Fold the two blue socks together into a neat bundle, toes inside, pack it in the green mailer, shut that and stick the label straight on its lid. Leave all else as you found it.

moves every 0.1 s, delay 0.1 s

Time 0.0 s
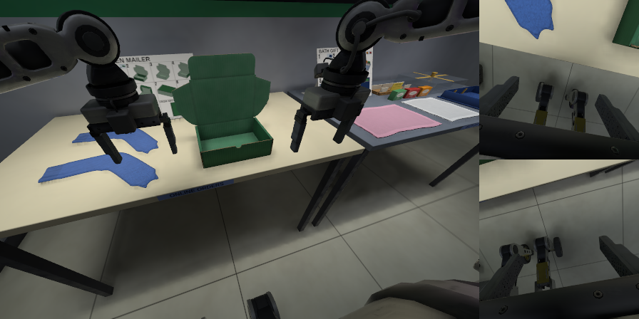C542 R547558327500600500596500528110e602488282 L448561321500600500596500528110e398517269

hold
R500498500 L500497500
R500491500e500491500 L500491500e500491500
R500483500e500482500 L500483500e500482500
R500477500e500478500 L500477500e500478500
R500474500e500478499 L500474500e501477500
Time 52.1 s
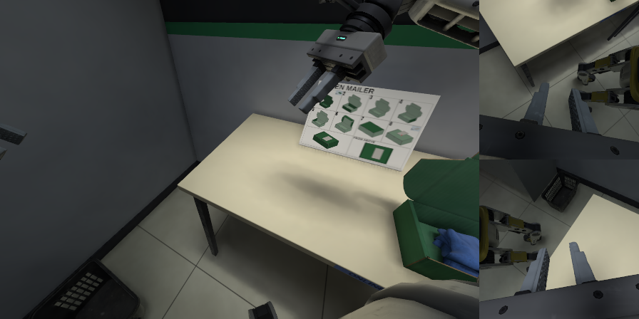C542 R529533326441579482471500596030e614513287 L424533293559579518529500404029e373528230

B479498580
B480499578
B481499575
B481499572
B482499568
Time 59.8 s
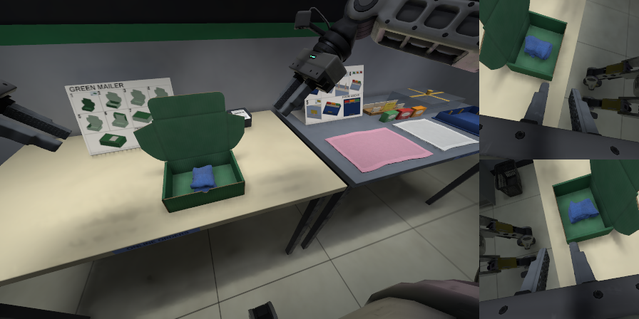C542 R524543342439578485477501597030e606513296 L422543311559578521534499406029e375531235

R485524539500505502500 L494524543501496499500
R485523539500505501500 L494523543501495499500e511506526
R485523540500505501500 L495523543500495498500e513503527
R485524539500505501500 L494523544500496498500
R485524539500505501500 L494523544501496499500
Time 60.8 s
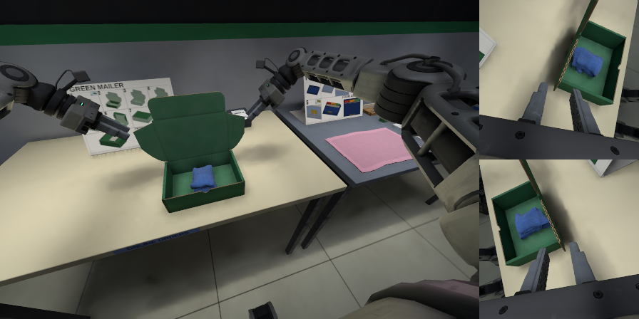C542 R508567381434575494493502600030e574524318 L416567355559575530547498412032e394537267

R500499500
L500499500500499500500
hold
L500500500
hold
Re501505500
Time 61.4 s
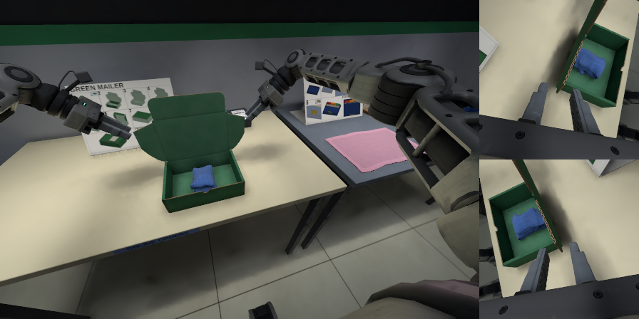C542 R508567382434575494494502600030e572525318 L416567355559575531548498412032e395537268

Re502509499
Re501511500
Re500513501
Re500514501
Re500512501
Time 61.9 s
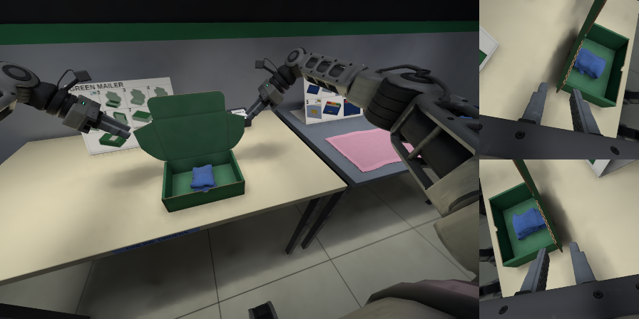C542 R508567382434575494494502600030e573529319 L416567355559575531548498412032e395536268

Re499512500 Le501502500
Re497512500
hold
L500501500
hold
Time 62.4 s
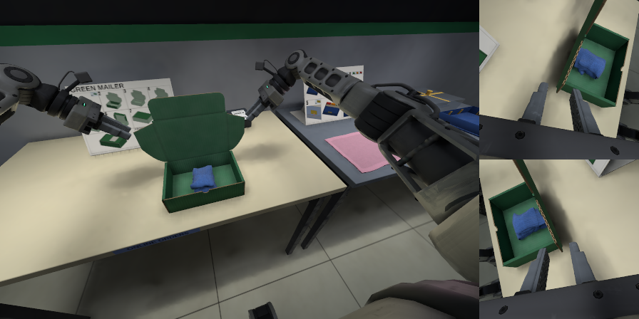C542 R508567382434575494494502600030e572536319 L416567355559575531548498412032e395537268

hold
hold
R493508498500501501497 L508508501500500500497
R486516495501501501497 L515516503e500506499
R485518495501501500497 L516519504500500500497
R487515495 L514515503
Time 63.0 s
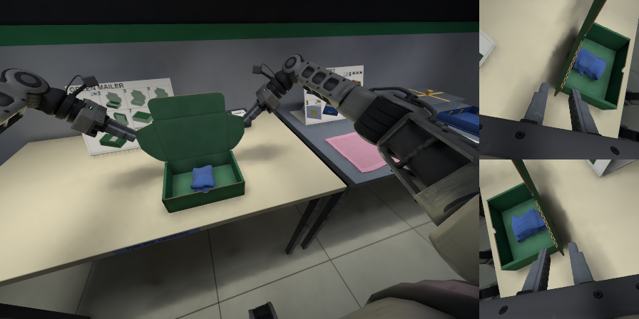C542 R505571381433574495494501600027e572538318 L419571356559575531548498412029e395539268

R491510495500500500497 L510510501501500500497
R496505496 L505505498
R499501497500500501497 L502501497500500500497
R500500496 L502500497
R501500496500503500497 L502500496500497500497
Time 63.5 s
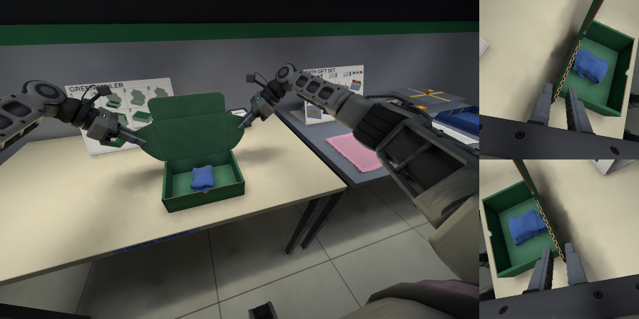C542 R501575379433574496495501600018e573540318 L424575356559574531548499412020e395541267

R500500495500507500500 L502500495500492500500
R499500492501514500497 L504500494501485500497
R499500490501521500500 L506500493501479501500
R499500489501524500497 L507500491502476501497
R498500489501524501500 L509501491502476500500
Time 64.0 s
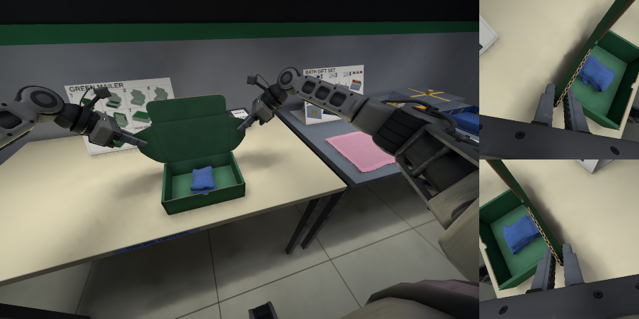C542 R501575375434574511515500599013e584541314 L426575353550575544565500424014e388543258

R496501489502524502497 L510501493502476499497e489492484
R494501489502524502500 L511501494502476499500
R494501490501525502497 L510502494502476499497
R493501490501525502500 L511502495502476499500
R495502491502525503500 L509502495503475499497
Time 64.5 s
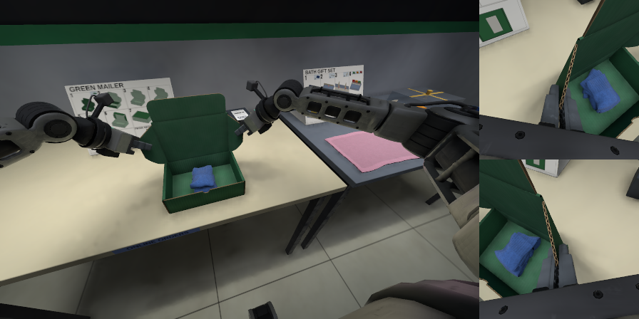C542 R499575369444572542558497582002e592539310 L431575349525572564592503461003e382540251

R494503491503524503500 L510502496504475499500
R494503492503524504500 L510503496505475499500
R493504492504523504506 L511504497506476498500
R493505491505522505500 L511505496508477498500
R494507489508521506500 L511506494510479499506
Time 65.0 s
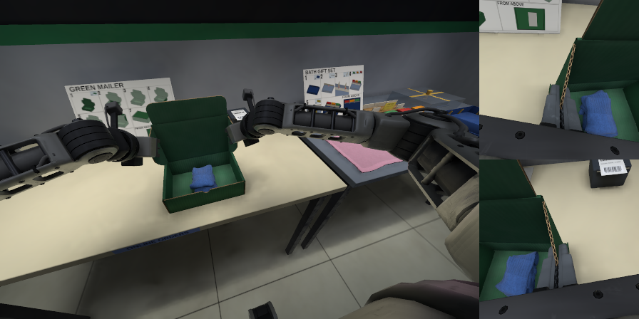C542 R496576364466565568588497547002e586543313 L436576346493566575600503507002e386544257

R496510487512516508500 L510510491514484500500
R499514485517511508500 L509514489519489502500e510523503
R501517485520506508500 L507517487522494504500
R502519486522502507500e500526490 L506519486522498506500
R503520487523499505500 L505521487522501507500
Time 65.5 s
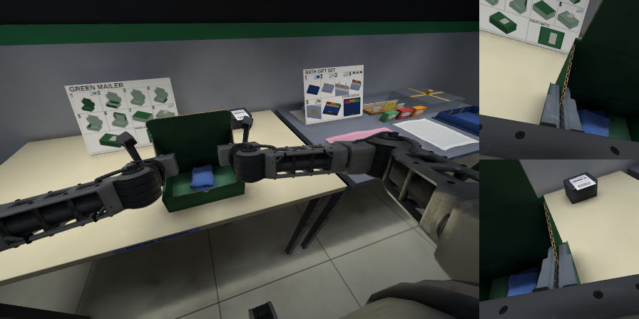C542 R495582357479539590598504521003e579556312 L441582341470539587594497534002e393556260

R503520488521498504500 L504520488520502507500
R501513492513499502500 L503514492512502504500
L502506498504501501500
hold
R499502501
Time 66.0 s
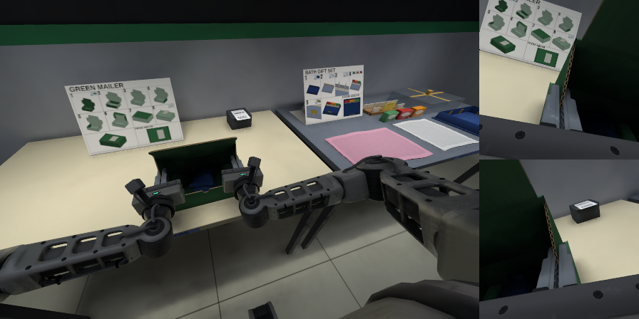C542 R497589352476510597597505523003e579566308 L442589336469510594595496532002e395566256

hold
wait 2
R499501500500500499510
R500500498500500499514
R502499493
R504497486500499499500
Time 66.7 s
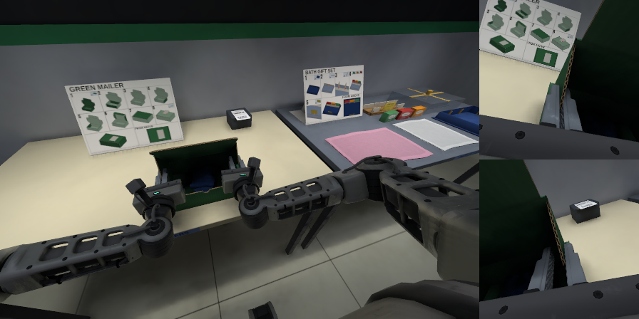C542 R496589351476510597597505523017e579566308 L442589336469510595595496531002e395566256

R506493476500499498500e505499498 L499502500
R509489471498499495506e506496499
R511486483494496483500e512482504
R513486499490493470505e516467509
R514485508488492465500e515459510
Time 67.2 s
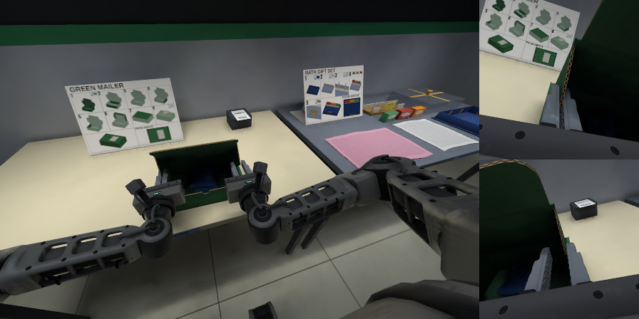C542 R500584341474517595596494527023e583563308 L442589336470510595595496531002e395566256

R513484510487491464505
R513482510487490463500
R512481510487490463507
R509476510487487464500
R504470509487484466510
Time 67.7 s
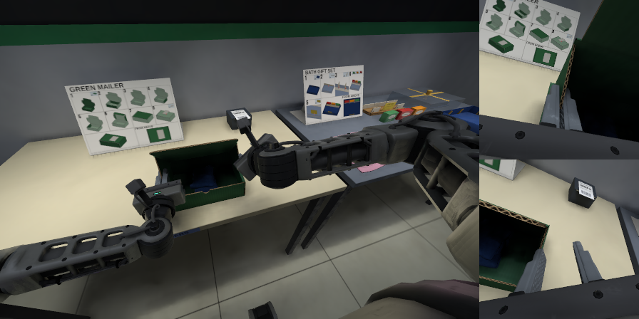C542 R508574346483553583567444549040e588541312 L442589336470510595595496531002e395566256

R497462508487479469500
R489456507487475471509
R478457506486474475500e473461506
R467464503485475479500
R455483499487480486500
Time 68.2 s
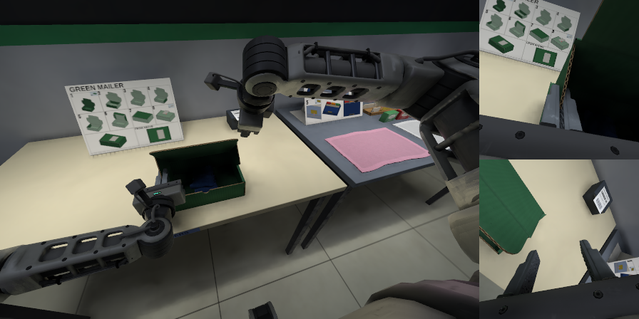C542 R504553350492578562505438579059e580519315 L442589336470510595595496531002e395566256

R447503496488487493500
R445514494489492497500
R447517493491494500504
R460521489492496500500
R475526486492498499500e477508500
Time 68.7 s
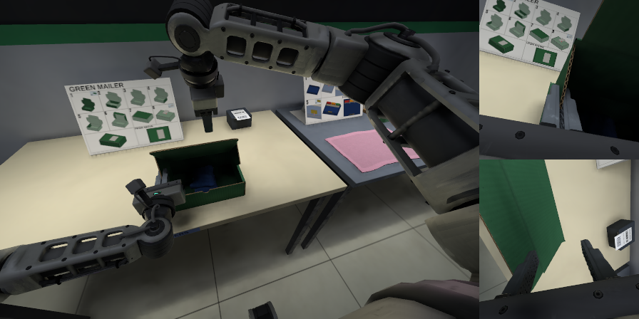C542 R476553348490591540476458588063e552516319 L442589336470510595595496531002e395566256

R490530487492499499500e491510501
R499533489491500498500e497516502
R502534495488500497500
R500536502486500496494 L500498501500499500506
R500531506488500496500
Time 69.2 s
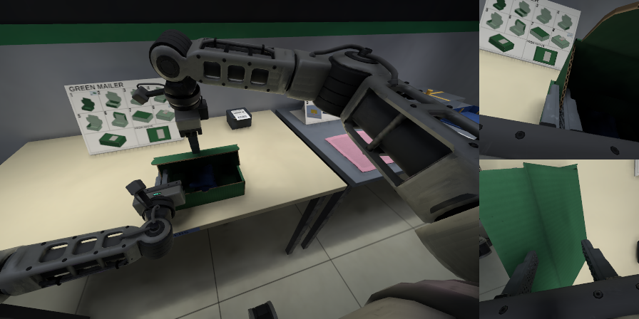C542 R470566341493597523473476593063e545522320 L442590336470510595595496531002e395566256

R499522506492501497491 L502496500500501500500
R499517506499501500500 Le499495501
R499513506506500502492
R500510506511500503500
R499506507515501504491 L504497499501502499506
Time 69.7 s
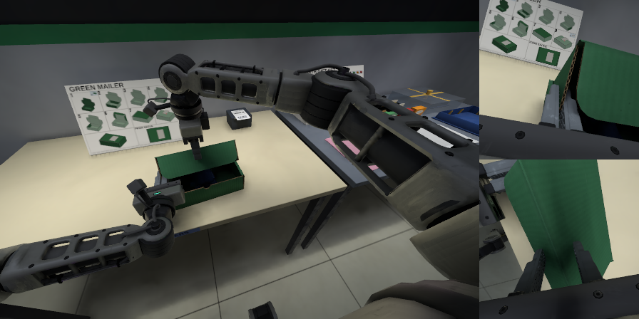C542 R469576343496599511472488595041e542528320 L441590336467511594594498533003e395566256

R499504507516501504500
R500503508514501504500
R500504507509501503500
hold
hold
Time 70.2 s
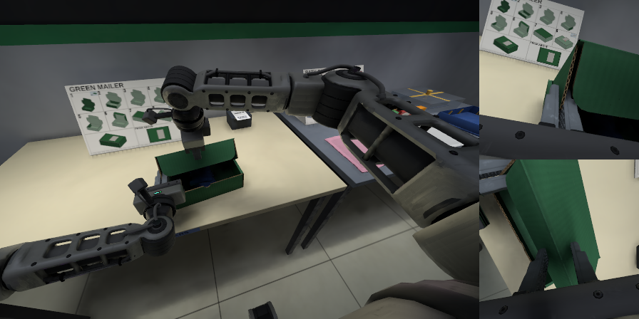C542 R469577344490594532473466590033e546527321 L441590337466511594594499534004e396566257

hold
hold
hold
R499501507505495501490 L502498499501502499500
R499498508508490502490 L500500499500501500510
R500498507507493502490 L502500498500501499506
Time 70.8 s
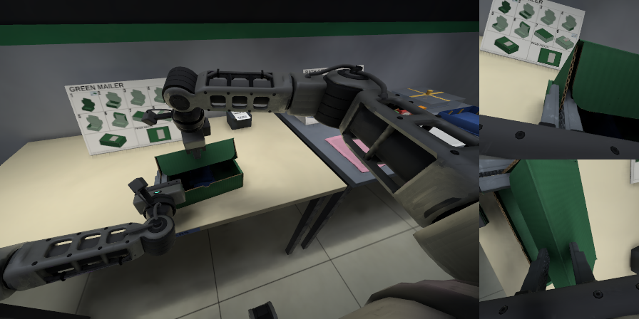C542 R468576345487593535468463587027e547527321 L441590337466511593594499535003e396566257

L503500497501501499511
L503498494501501499500
L506497489
L509496477
L511495467498501501500e497502494
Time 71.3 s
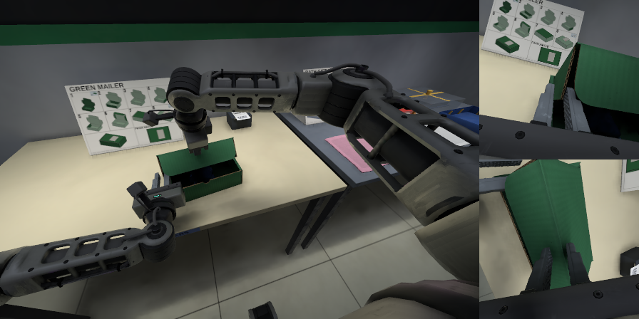C542 R468575346484591538465459584021e549527321 L442589333466511594594498534015e395567256

R502505500503500501500 L499495473489503507500e488488493
R502506499504500502500 L489496486485504510500e483481492
L491498496
R501503501 L497500500498501502500
hold
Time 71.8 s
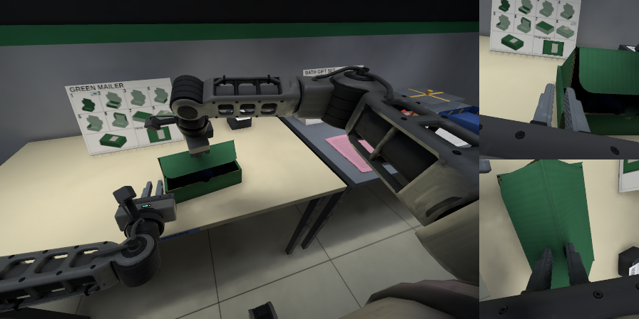C542 R468577345482589541465455582020e550528321 L442588323469522593595512529016e390563252

hold
R500500500
hold
hold
R500501501
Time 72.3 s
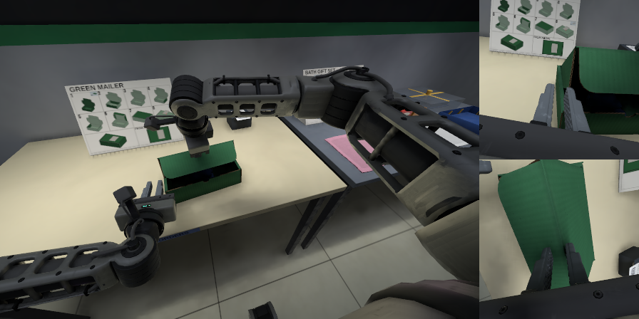C542 R468577345482589541465455582020e550528321 L442588323469521593595512529016e390563252

hold
hold
R502506499503500501500 L485498498485504510500
R504511497506500503500 L471495497470508519500
R504512496507500503500 L467494499467510521500
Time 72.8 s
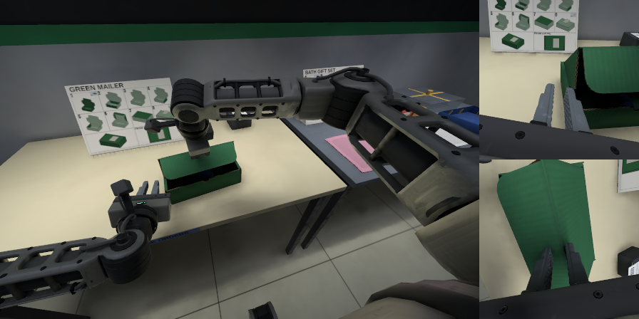C542 R469578344481588544466452581020e551528321 L437587322470532590594526522016e388560251

R504510497507500502500 L472496505469512519497e484459491
R503508498506500502500 L475499516470515517497e491461498
R502507498505500502500 L478502526470518515497
R502507498505500502500 L481504534471521513500
R502507497505500502500 L485505540471524512497
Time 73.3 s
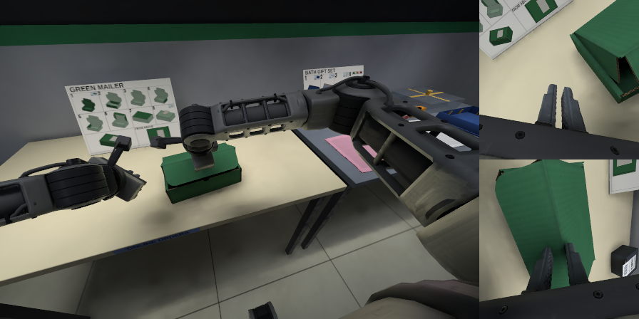C542 R470582343477581554468442575020e554531321 L423586331475569568578555472009e381538248

R502507497505500502500 L492507544473524511500
R502507498504500502500 L502510545475522509497
R502507498504500502500 L516515544480519507500
R501507497505500502500 L527518543486515504500
R501508497506500502500 L533520539490511503500
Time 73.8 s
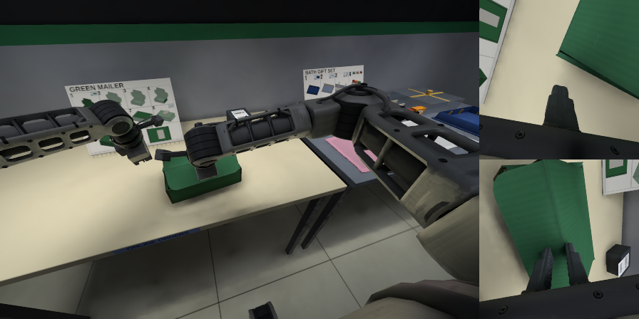C542 R471586341474575561471434569020e555534321 L424591355484590540549543424000e395531268

R501509497506500503500 L536521535492509502500
R501510497506500503500 L536520528494507501500
R501510497507500503500 L535519519496505501500
R501511497507500503500 L534518512
R501510497506500503518 L534520507
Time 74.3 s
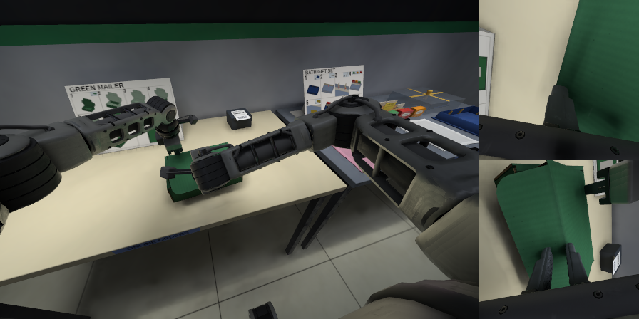C542 R472591339471565570475424560020e556539321 L442599371486594532537535414000e424538286

R500510498497500499500e498501500 L526521502
R501510499485500493531e497491501 L513519499
R501507498479500491500
R501506496479500491510
R503507495481500492500
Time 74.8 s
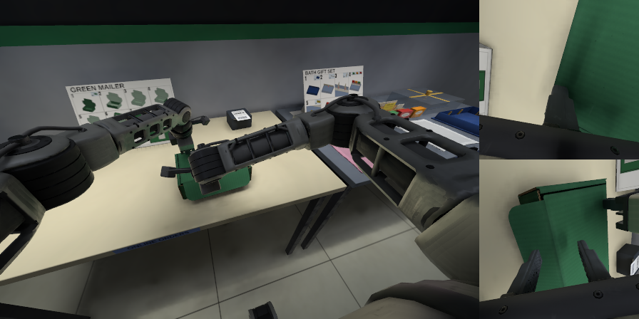C542 R472595338477579556469439573063e555538321 L450600374486593533536536414000e434540289

R503508494483500494500
R502512495489500496500
R501518497
R501519499
R501516500
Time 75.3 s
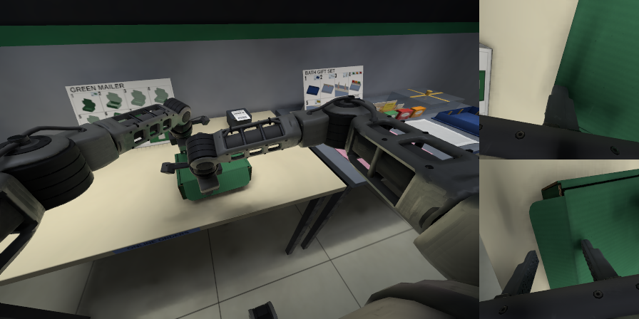C542 R474602334484591539465458583062e553539321 L450600374486593533536536414000e434540289

R500510501
R501508501499500500494 L503515497
R500497502 L495503494497500499500e490496498
R501486501498500498495 L483488488496500498500e473486495
R500473502499500499500 L468477476493500498500
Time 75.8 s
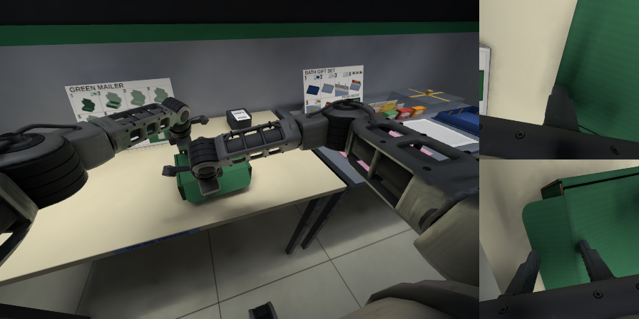C542 R474602334483590539465457583052e553541320 L448599372487594531536534413000e432538288

R499468501e500482501 L461473462490500496500
R499476501e502484501 L459478453487500495500
R499485501 L458484448485500494500
R500493501 L462488451486500494500
R500497500500500500497 L469489458488500495500
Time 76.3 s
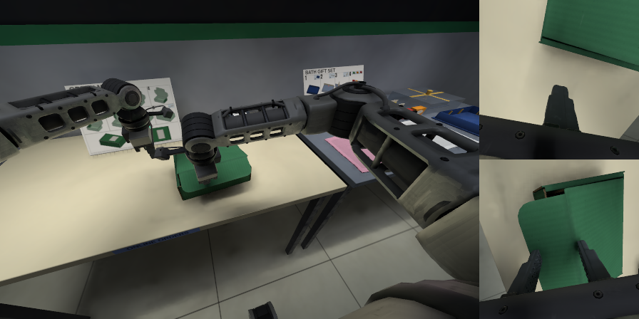C542 R473590335484591539465458584052e554533321 L427587350495599512538513409000e407530278

L481494473492500497500
L493499489
hold
hold
hold
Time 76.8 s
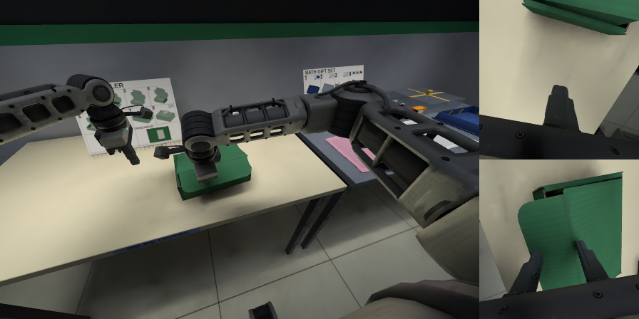C542 R473589335484591539465458584049e554533321 L421585341499600503539503408000e398529271

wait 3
R500500499 L500500499 B501500500
R501500497 L500500497 B503500500
R502500495 L501500494 B505500500
R502500493 L502500492 B508500500
R503500491 L503500491 B510500500
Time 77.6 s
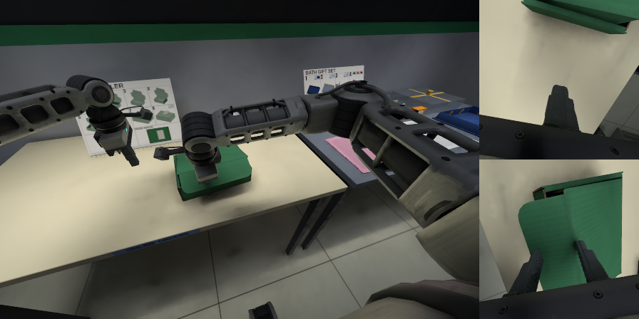C542 R474589334483591539465458584049e554533321 L421585339499600503539503408000e397529270

R503501490 L503501490499500500500 B511500500
R504501488 L504501488e493496492 B513500500
R504500486 L504500486 B514500500
R504500486 L504500486 B515500500
R505501485 L504501485 B515500500
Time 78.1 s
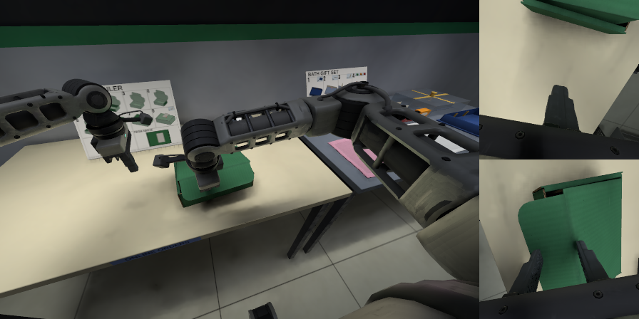C542 R475590327483591539465458583049e555533321 L423585333499600502539503408000e393529266

R504500485 L504500485 B515500500
R504500486 L504500486 B515500500
R504500486 L504500487 B514500500
R504501487 L504500488 B513500500
R503500489 L504500488 B511500500
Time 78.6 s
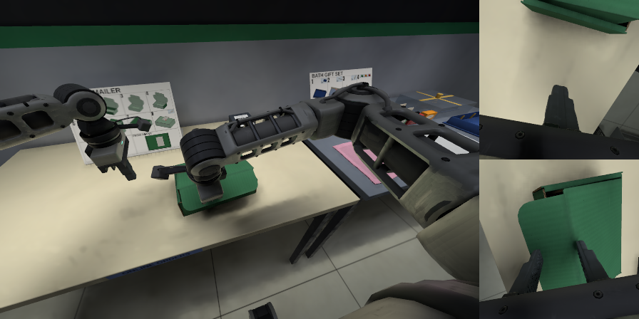C542 R478590319483591539465458583049e555534321 L425586325499600502539503408000e389529262

R502500491 L503500490 B510500500
R502500492 L502500493 B508500500
R502500495 L501500495 B506500500
R501500497 L501500497
hold
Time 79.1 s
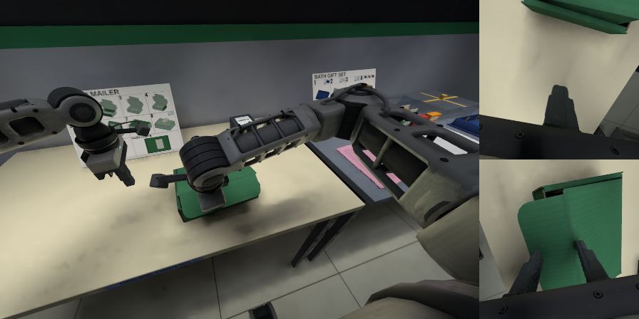C542 R479590315483591539465458584049e555534321 L426586321499600502539502408000e387529259

hold
hold
L500500500
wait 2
R510493501502502501528 L513507509501501496538
R518487501504503502540 L527514518502501493540
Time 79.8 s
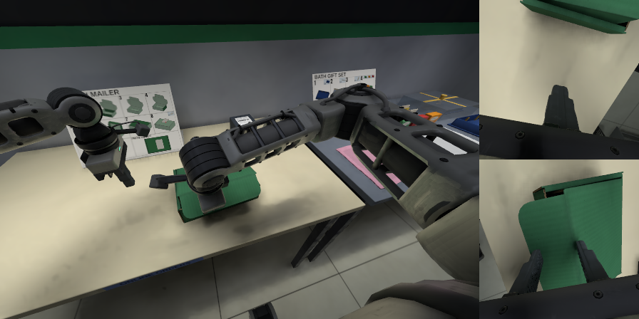C542 R479590315484591539465458584049e555534321 L426586320499600502539502408000e387529259

R514490502504502502530 L535517521502502491540
R506498502504501501521 L535517522503502491540
R501506502503500501500 L529518518502501493540
R499512503502500501500 L522517513501501495521
R498516506 L516517509
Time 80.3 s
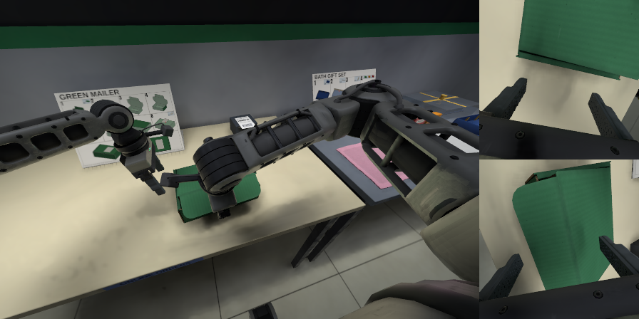C542 R485587315482587546469451581110e560533321 L443594331514599505536500407089e395536268

R497517506 L510516505501500499500e507505506
R498512503 L505513502
R500504501 L502509500
L500506499
R500500500
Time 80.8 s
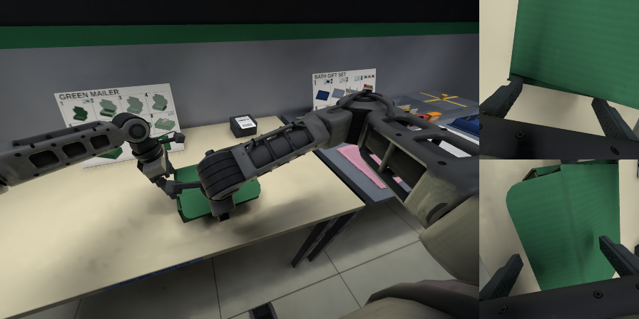C542 R484594318482587546469450581110e559537321 L448601333516598506536500407099e398540271

hold
hold
R498498505 L499505499
R496497510
R495497512 L499506499
R494498513
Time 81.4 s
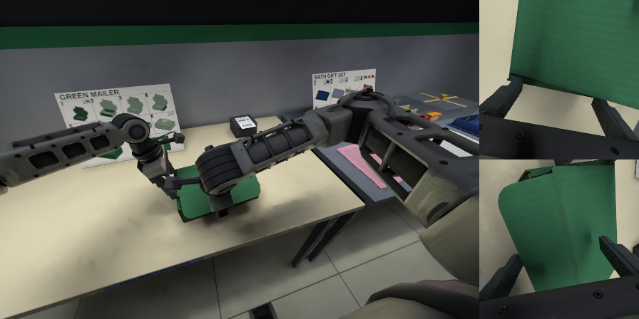C542 R483593320482587546469450581110e559536321 L448602334517598507536500407099e398540271

R494499514
R494500515
R494500516
R494499516501500500496
R494499517
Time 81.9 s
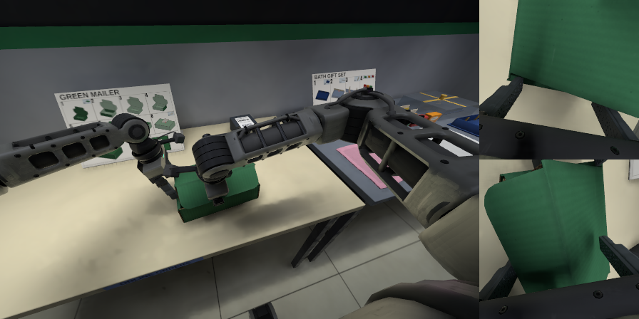C542 R480592328482587546469450581107e559536321 L448602334517598507536500407099e398540271

R493500518500500500497
R493500519e495497500
R493500519500500500497e495497500
R493501518e496498501
R493502516
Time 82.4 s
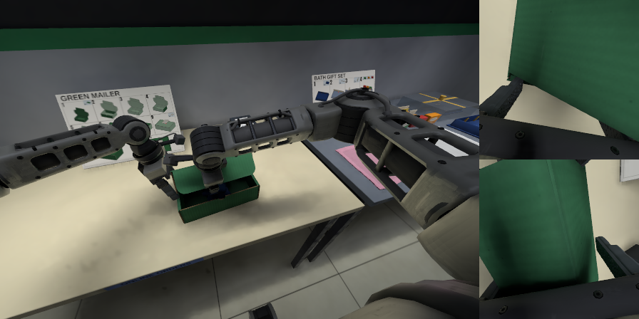C542 R476593337482587546469450581101e557536321 L448603334517598507536500407099e398540271

R496500511
R499500504
R503501492
R507500482
R510497475
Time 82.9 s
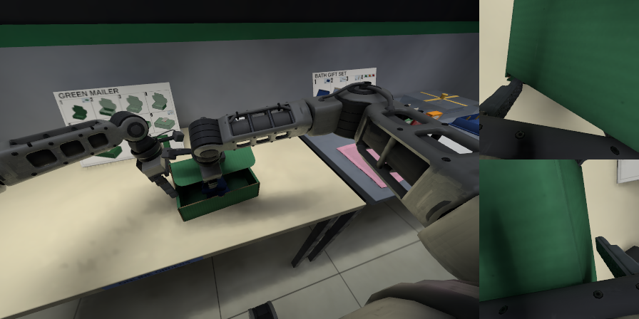C542 R476591338482587547469450581101e556533321 L448600334517598507537500407099e398539271

R511493473500500500495
R510489473
R510485475500500500494
R507480481
R504478488
